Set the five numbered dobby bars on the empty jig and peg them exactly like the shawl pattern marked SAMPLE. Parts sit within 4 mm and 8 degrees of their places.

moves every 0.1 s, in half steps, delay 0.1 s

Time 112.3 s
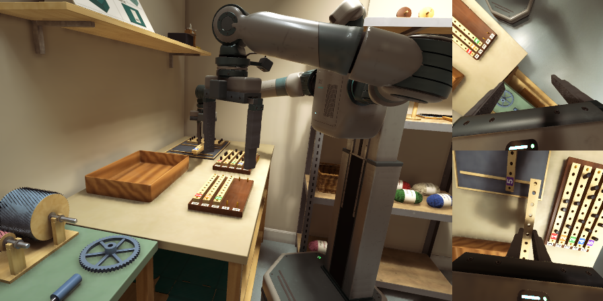C515 R474584588500600500597500477023e525517657 L503541394500600500564500423128e584490371

R557498361
R558498363
R558498363
R556498364
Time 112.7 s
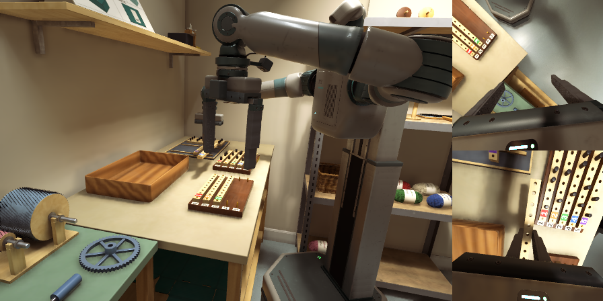C515 R483584566500600500597500477023e516520644 L503541394500600500564500423128e584490371

R556498364
R556498364
R556498364
R556498364e463512374
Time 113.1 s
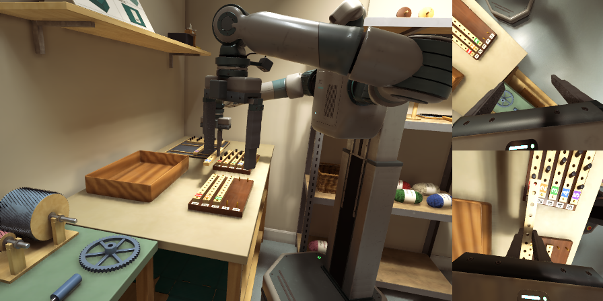C515 R492584544500600500597500477023e508524627 L503541394500600501564500423128e584490371

R556500364
R556504364
R555514366
R553522367
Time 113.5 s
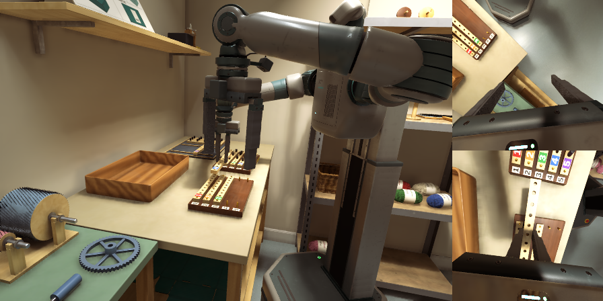C515 R500584522500600501597500477023e503526606 L503541394500600501564500423128e584490371

R552532374
R549538382
R542536404
R531528427
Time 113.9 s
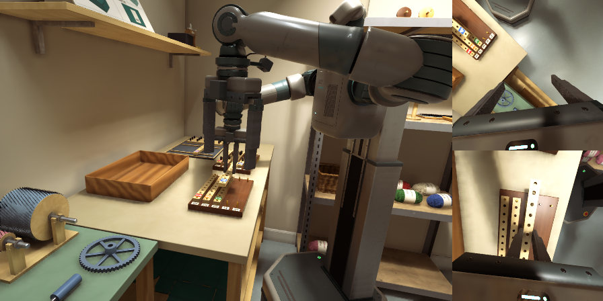C515 R509589501500600501597500477023e503530585 L503541394500600501564500423128e584490371

R519518457
hold
R506502495
hold
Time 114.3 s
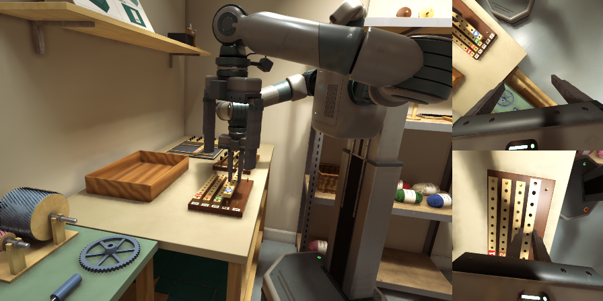C515 R513593492500600500597500477023e504533576 L503541394500600501564500423128e584490371

hold
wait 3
R502498504
R500498504
hold
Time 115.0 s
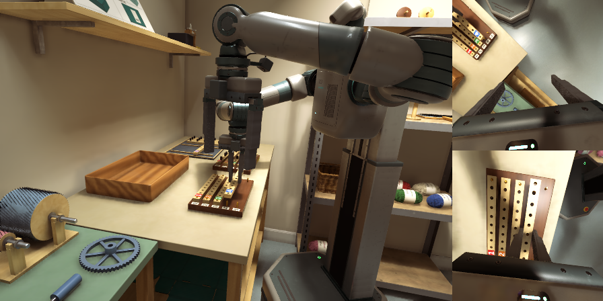C515 R513593492500600500597500477023e505533576 L503541394500600501564500423128e584490371

R502498504
hold
hold
R502508504500500500508
R500520504
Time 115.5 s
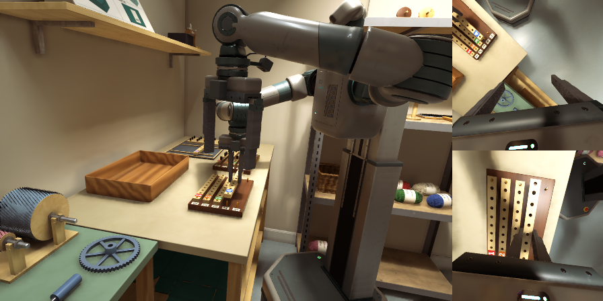C515 R513593492500600500597500477023e505533576 L503541394500600501564500423128e584490371

R500530504
R499534503
R501534502
R501532502
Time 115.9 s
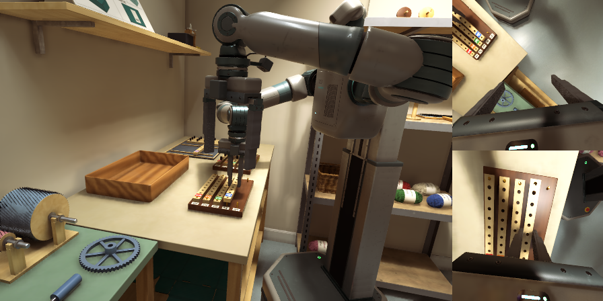C515 R512598492500600500597500477024e505535577 L503541394500600501564500423128e584490371

R501522502
hold
R502502504
hold
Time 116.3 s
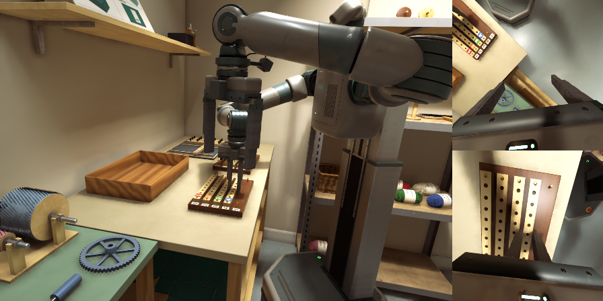C515 R512602492500600500597500477024e506538577 L503541394500600501564500423128e584490371

hold
R503500501500500500510
R503500501500500500504
hold
R499500503
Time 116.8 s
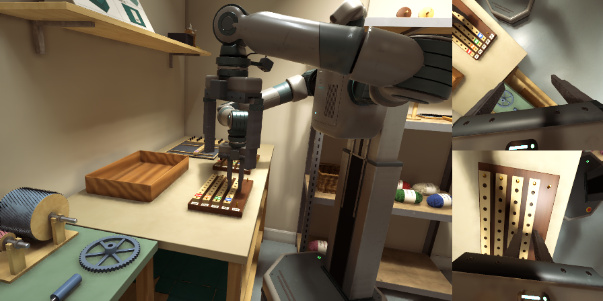C515 R513602492500600500597500477028e506538577 L503541394500600501564500423128e584490371

hold
hold
R503494501
R503488501
R501474502
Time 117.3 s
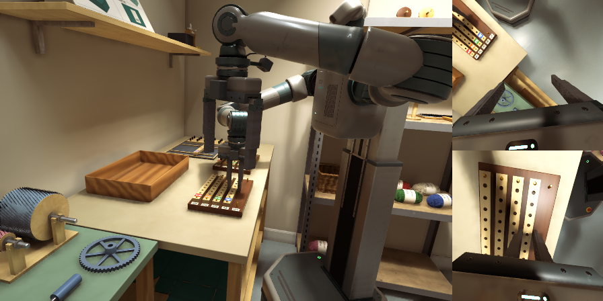C515 R512602492500600500597500477028e506538577 L503541394500600501564500423128e584490371

R500456504
R496444520
R491442545e484462539
R482446578
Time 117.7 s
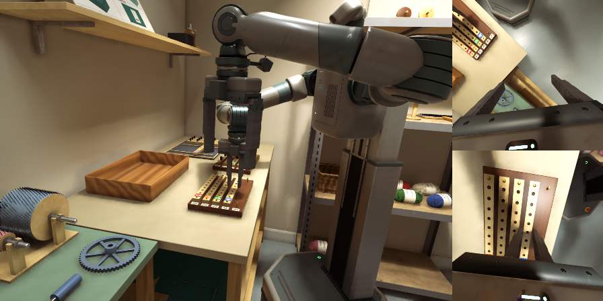C515 R512596493500600500597500477028e505535577 L503541394500600501564500423128e584490371

R473450609
R468458631
R465466642
R464478645500500500508
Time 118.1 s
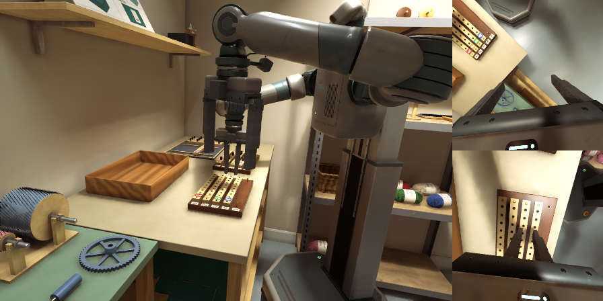C515 R508589507500600500597500477028e503530592 L503541394500600501564500423128e584490371

R463486647
R463494647
R464496649
R464498649
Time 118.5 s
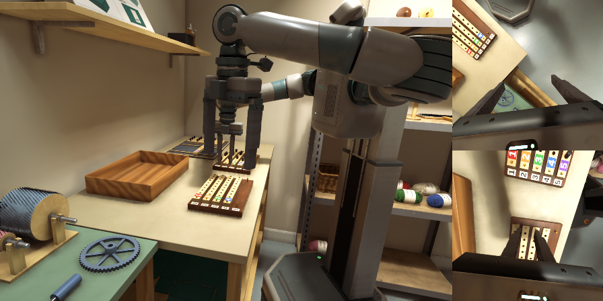C515 R502586530500600499597500478036e505527615 L503541394500600501564500423128e584490371

R464498649
R464498649
R463498647e560472618
R463498647
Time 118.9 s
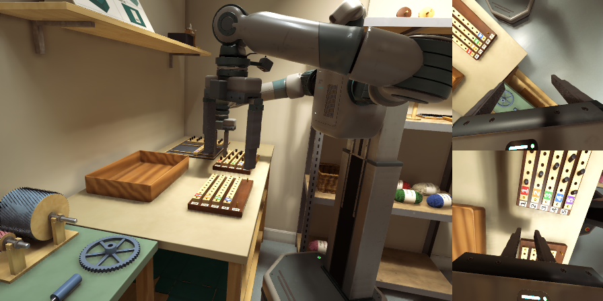C515 R496586553500600499597500478036e513524637 L503541394500600501564500423128e584490371

R464498649503502501500
R463498647
R464500649
R463500647
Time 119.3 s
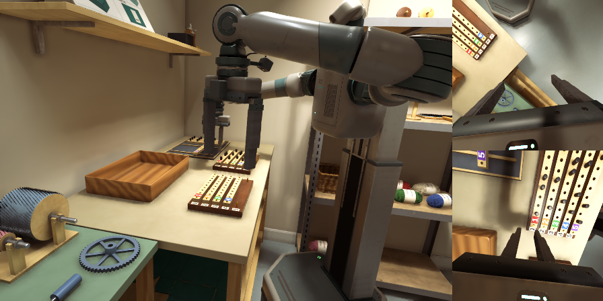C515 R489586576500600500597500477036e524520654 L503541394500600501564500423128e584490371

R463498647
R463498647500500500500
R463498647
R464500649e556472551
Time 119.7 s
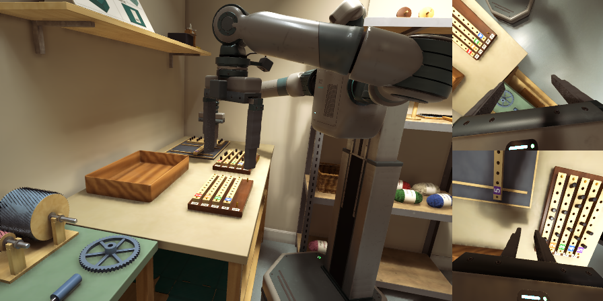C515 R483586600500600500597500477036e535516667 L503541394500600501564500423128e584490371

R464500649e550476542
R463506647e544482534
R464514645e538488528
R465526642501502502500
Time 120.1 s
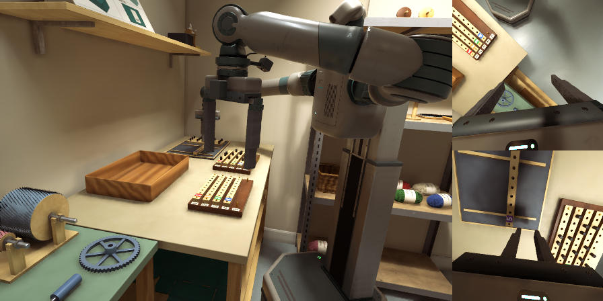C515 R476586623501600500597499477036e544512675 L503541394500600501564500423128e584490371

R467534637
R469536620
R476530596
R485520565
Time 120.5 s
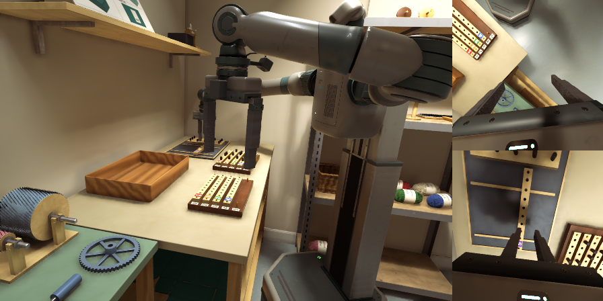C515 R470591645501600499597499476036e548512678 L503541394500600500564500423128e584490371

R493510537
hold
hold
hold
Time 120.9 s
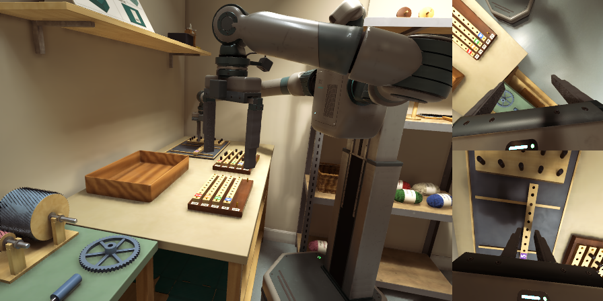C515 R468594653500600500597500476036e549513678 L503541394500600500564500423128e584490371

hold
hold
R501498497
R502498495
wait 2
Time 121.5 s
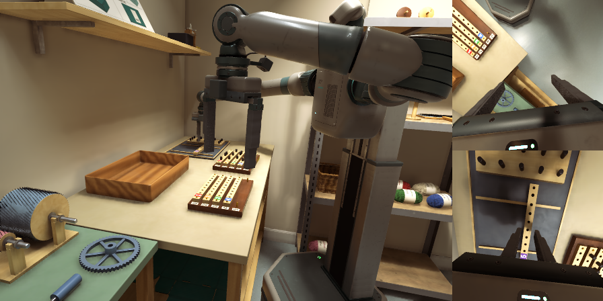C515 R468594653500600500597500476036e549513678 L503541394500600500564500423128e584490371

hold
hold
R502520499
R502540499
R502554499
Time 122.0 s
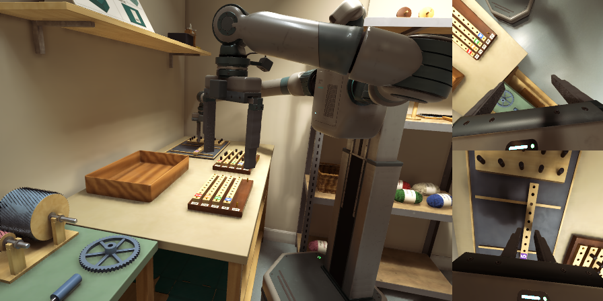C515 R468595653500600500597500476036e549513678 L503541394500600500564500423128e584490371

R503552501
R503536501
R503518501
hold
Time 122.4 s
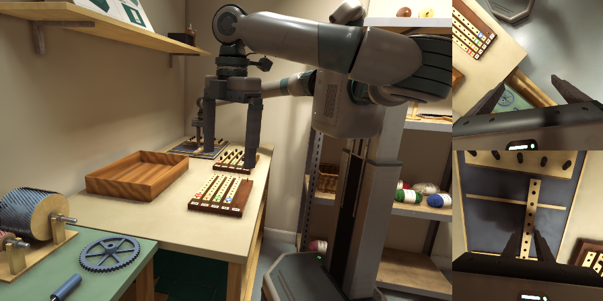C515 R468603653500600500597500476036e548516677 L503541394500600500564500423128e584490371

R502498499500500500480
R502498499
hold
hold
hold
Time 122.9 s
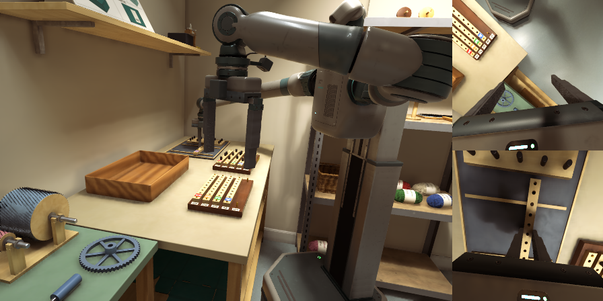C515 R468604653500600500597500476023e548516677 L503541394500600500564500423128e584490371

R502498499500500500490
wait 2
R502476499
R502452499
R503426492
R510416480
R519420448
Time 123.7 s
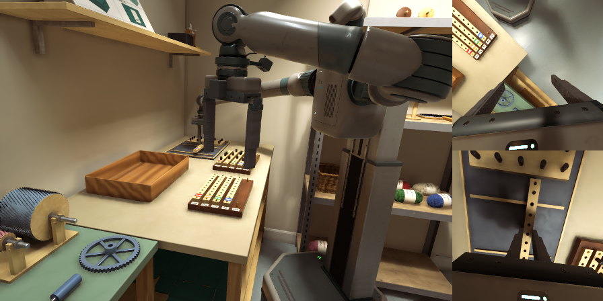C515 R468598652500600500597500476023e548515678 L503541394500600500564500423128e584490371

R529432414e496480500
R538448386e482488491
R543462370e478496486
R548474361e467502478
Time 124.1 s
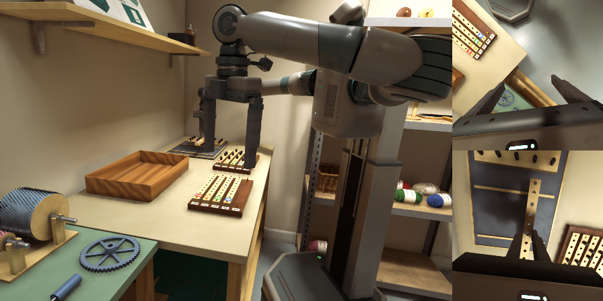C515 R472587642500600500597500476023e548511678 L503541394500600500564500423128e584490371

R549484358
R548492356
R548496356
R548496356500498500500
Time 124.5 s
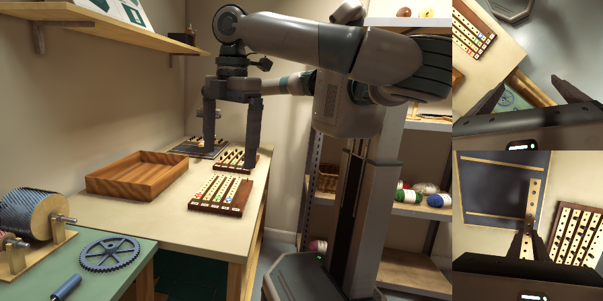C515 R479584619500600500597500476023e543512675 L503541394500600500564500423128e584490371

R549498354
R550498356
R550498356e429526428
R548498356e426520421
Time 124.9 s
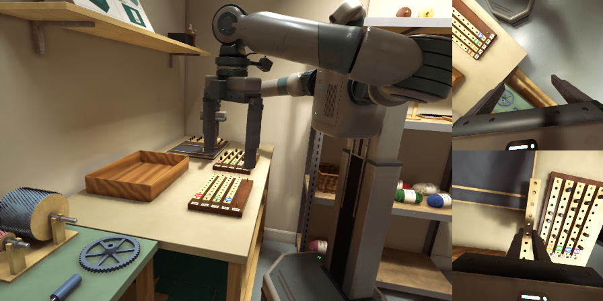C515 R486584596500600501597501477023e534516667 L503541394500600500564500423128e584490371

R548498356
R548498356
R548498356
R548498356
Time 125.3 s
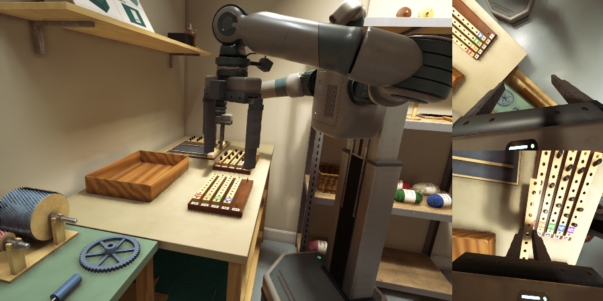C515 R494584573500600501597501477023e522519653 L503541394500600500564500423128e584490371

R548498356
R549498358
R549498358497498499500
R549498358
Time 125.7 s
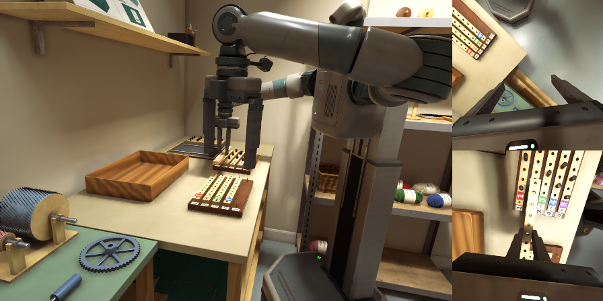C515 R501584550500600501597500477023e512524634 L503541394500600500564500423128e584490371

R548498356
R549500358
R549502358
R549512358e483514352
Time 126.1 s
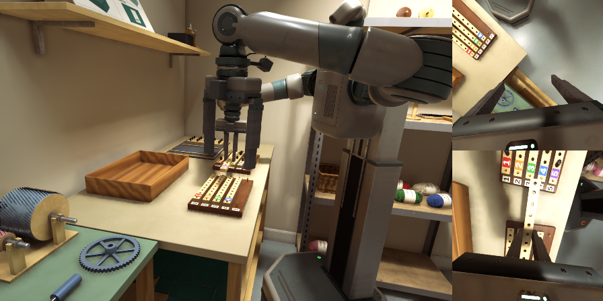C515 R509584527500600500597500477023e505527611 L503541394500600501564500423128e584490371

R548522361
R546532366
R542538377
R535536398
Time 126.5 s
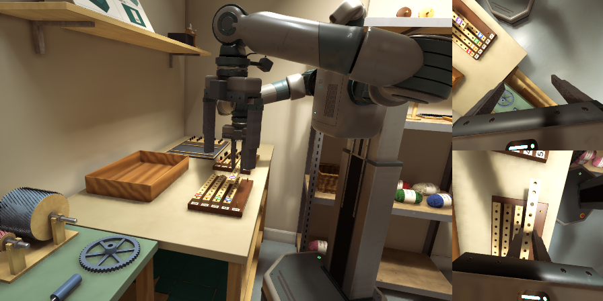C515 R516587505501600501597500477023e503530588 L503541394500600501564500423128e584490371

R527528424
R517516454
hold
R504502494
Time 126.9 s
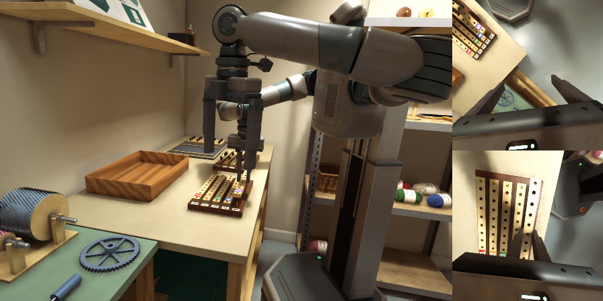C515 R521592491500600500597500478023e505533574 L503541394500600501564500423128e584490371

hold
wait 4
R502498504
R503498505
hold
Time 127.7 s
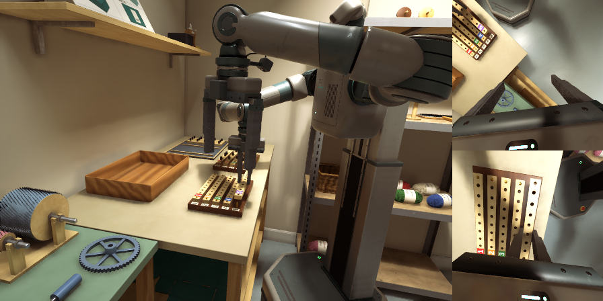C515 R521593490500600500597500478023e505534573 L503541394500600501564500423128e584490371

hold
hold
hold
R499508503500500500508
R499520503
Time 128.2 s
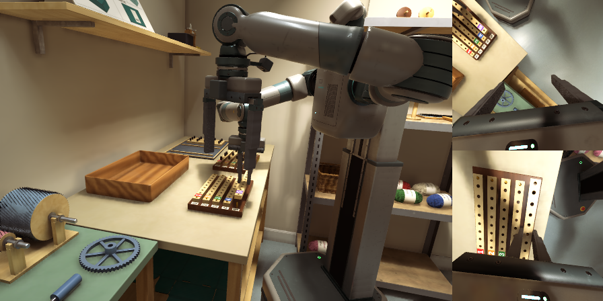C515 R521593490500600500597500478023e505534573 L503541394500600501564500423128e584490371

R499530503
R501534502
R501534502
R501532502
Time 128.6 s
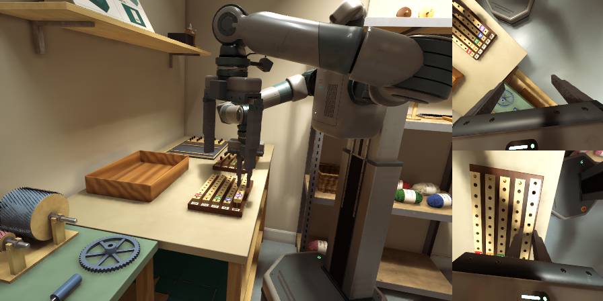C515 R521597490500600500597500478024e506536573 L503541394500600501564500423128e584490371

R502524504
hold
hold
hold
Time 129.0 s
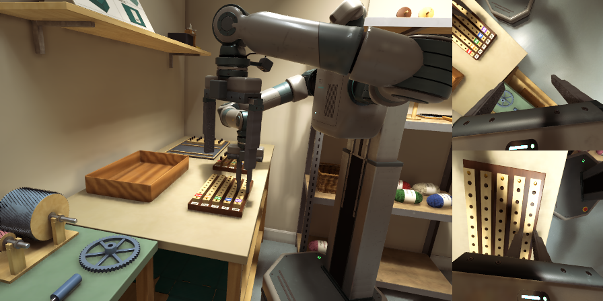C515 R521601490500600500597500478024e507538574 L503541394500600501564500423128e584490371

R503500501500500500510
R503500501500500500504
hold
hold
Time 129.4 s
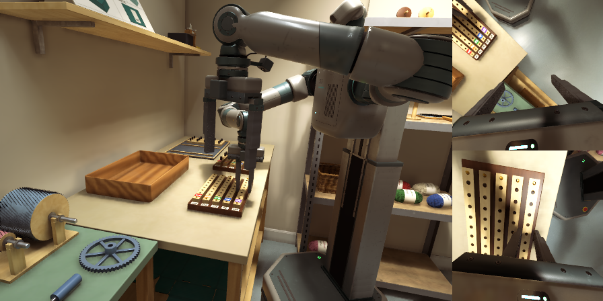C515 R521601490500600500597500478031e507539574 L503541394500600501564500423128e584490371

hold
hold
hold
R501492502
R501484502
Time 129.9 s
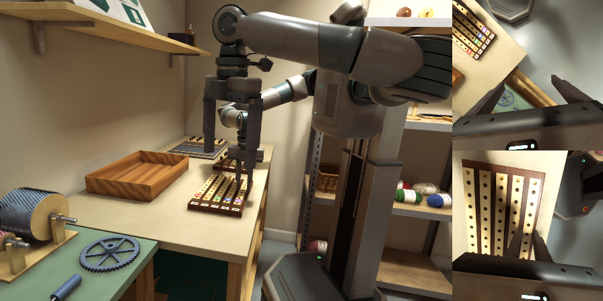C515 R521602490500600500597500478028e507539574 L503541394500600501564500423128e584490371

R499466503
R500450509
R492442529498504501500
R483444555498510501500
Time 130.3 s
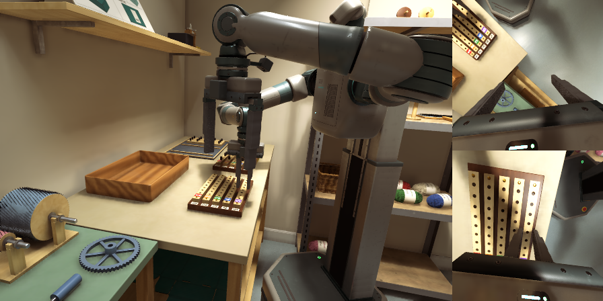C515 R521597491500600500597500478028e506537574 L503541394500600501564500423128e584490371

R472450587496514502500
R462454614496520502500
R457462630495524503500
R456470637495528503497
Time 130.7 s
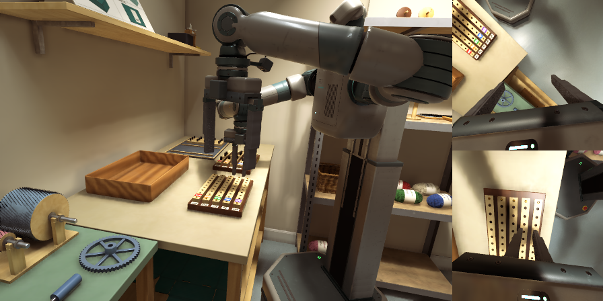C515 R516589504499600498595500470028e504533586 L503541394500600501564500423128e584490371

R454480638493534504500e517486652
R452490639493538504500e526488654
R450494640494540505500
R450498640494542505500
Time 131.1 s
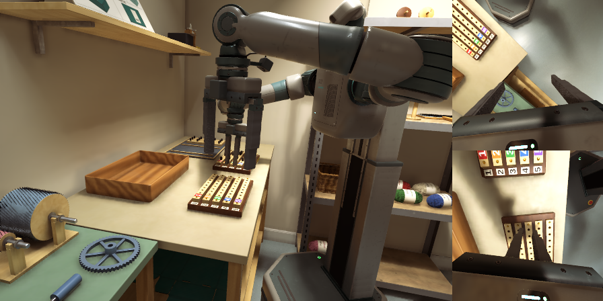C515 R508586525496600494588500453025e505531610 L503541394500600501564500423128e584490371

R451498642492542506500
R451498642493540508500
R451498642495540507500
R451498642495540509500
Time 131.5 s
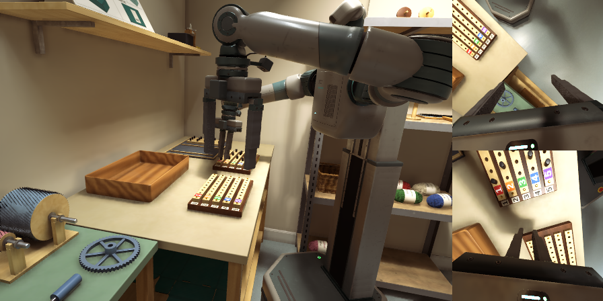C515 R500586548491599491575501434025e514529635 L503541394500600501564500423128e584490371

R450498643497540508500
R450498644497538508500
R450498644498538510500e578468600
R450498643498538510500
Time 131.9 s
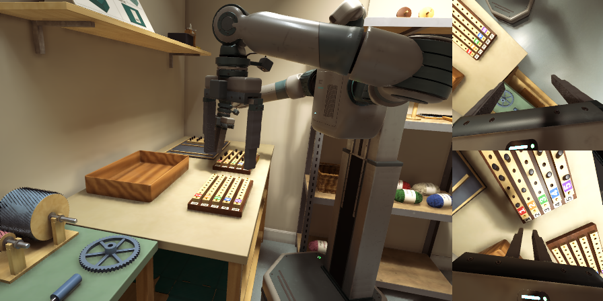C515 R491586570485599491559502419025e525526654 L503541394500600501564500423128e584490371

R450498644498538510500
R450498644498536510500
R450496644499536512500
R450496643499538512500
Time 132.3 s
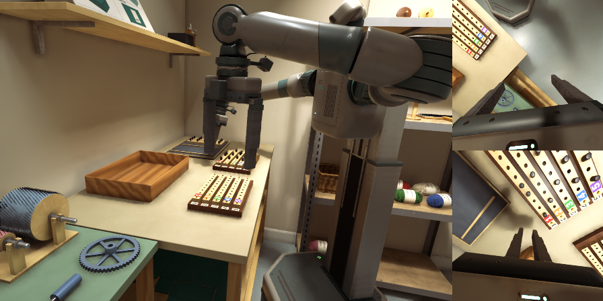C515 R483586592479598494541503409025e538521669 L503541394500600501564500423128e584490371

R450498644499538512500
R450496644498538510500
R450498644498538510500
R452498644500538509500e546472531
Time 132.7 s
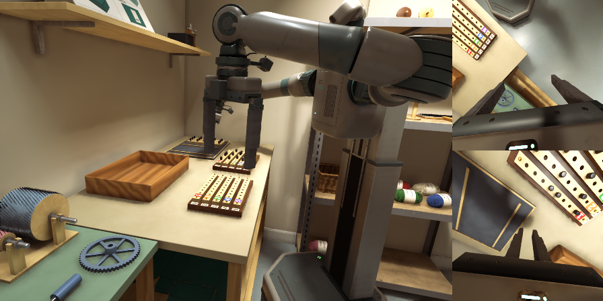C515 R474585615473596498521504402025e550517678 L503541394500600501564500423128e584490371

R450496644501538511500
R452496644501536511500
R452496644499536512500
R453496645499538512500
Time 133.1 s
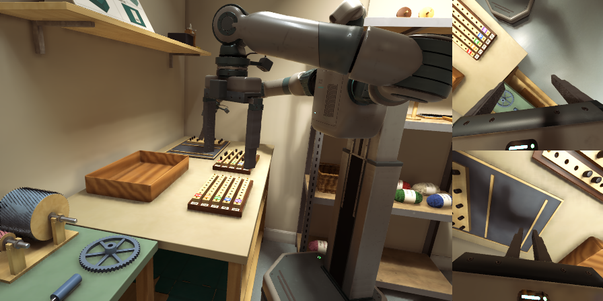C515 R466585638468595503500504400025e557513683 L503541394500600500564500423128e584490371

R452496644499538512500
R453496645499538512500
R452500644498536510500
R452502644500536509500
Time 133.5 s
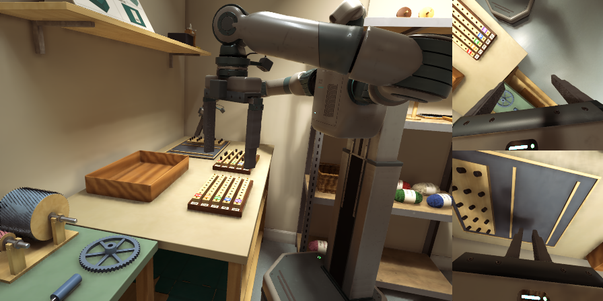C515 R458585661464593509480502402025e561511685 L503541394500600500564500423128e584490371

R453512641500534509500
R455522640502530508500
R457532635502526508500e469518482
R460538624504522507500
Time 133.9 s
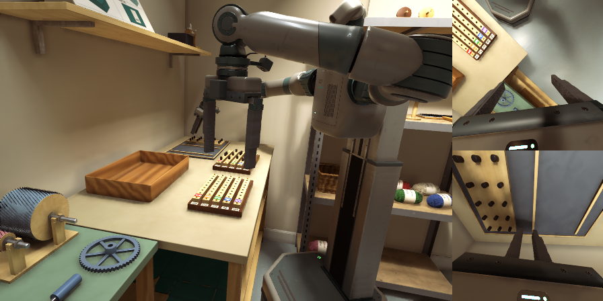C515 R450588683463592515462500407025e559513684 L503541394500600500564500423128e584490371

R467534601503516505500
R477528576504512503500
R486516545
hold
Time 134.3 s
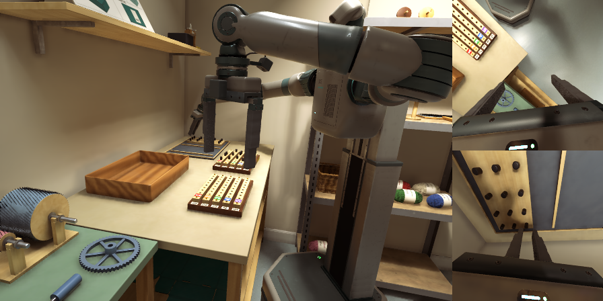C515 R444593700462591519454499411025e554516681 L503541394500600500564500423128e584490371

R499500507
hold
R502498499501500502500
hold
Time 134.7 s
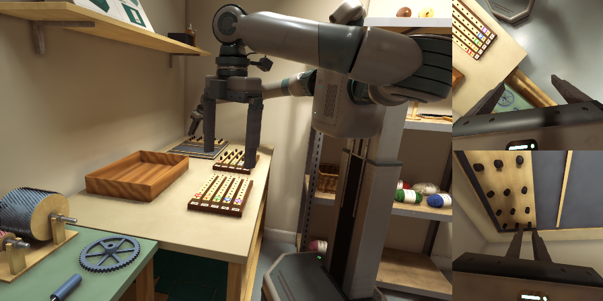C515 R444594701462590520453500412025e553517680 L503541394500600500564500423128e584490371

hold
R501514497
R498530496
R498542496
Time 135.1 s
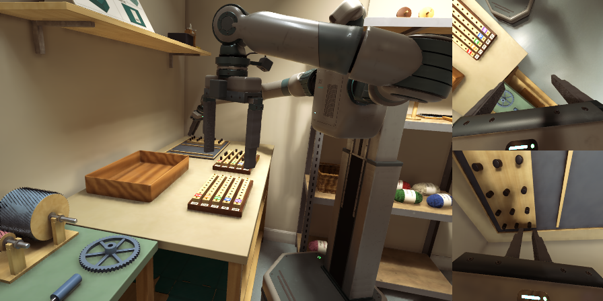C515 R444595701461590520453500412025e553517680 L503541394500600500564500423128e584490371

R499542498
R502530499
hold
hold
